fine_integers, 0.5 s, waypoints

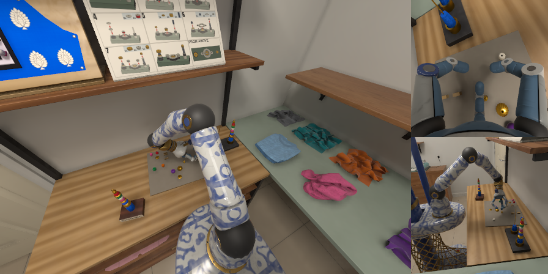R 504 -49 865, -6 -70 -71, -58 60 -54, 41, tips 0 -29 133, 25 14 133, -25 15 133. Base. Camera 14 115 1501, 65 -32 -69, -44 -90 0
50432,-4936,86516,7850,-25478,10125,4149,0,-2881,13276,2478,1416,13292,-2481,1479,13311,0,0,0

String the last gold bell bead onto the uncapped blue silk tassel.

50055,769,84779,2398,-29550,4917,4180,0,-2877,13276,2489,1415,13284,-2485,1489,13303,9,-5,-2
